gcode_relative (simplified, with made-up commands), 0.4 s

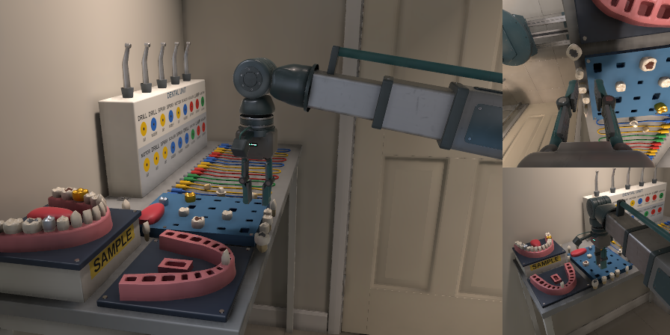R 680 -74 947, 0 1 -100, 100 -8 0, 26. Base. Camera 538 674 1241, 19 -94 -30, -98 -20 -1

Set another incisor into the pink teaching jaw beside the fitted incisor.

G91 G1 X-10.4 Y-84.9 Z-16.3 A-0.2 B-0.1 C2.6 S25.6
